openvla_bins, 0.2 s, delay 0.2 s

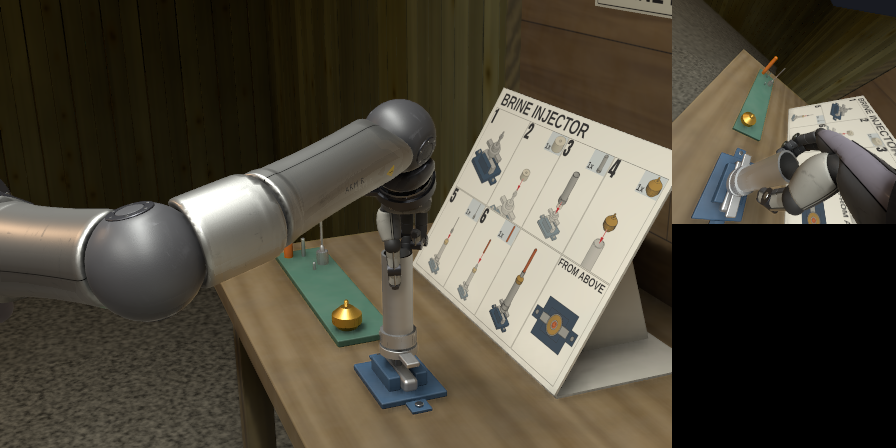R 69 50 1026, 3 95 32, 16 -32 93, 42, tips 13 12 104, 20 66 105, 6 66 105, -8 34 55. Base. Camera 541, -4 -94 -34

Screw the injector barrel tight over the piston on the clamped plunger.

128 128 128 126 80 111 100 128 130 128 128 126 128 128 126 128 128 128 128 128 128 128
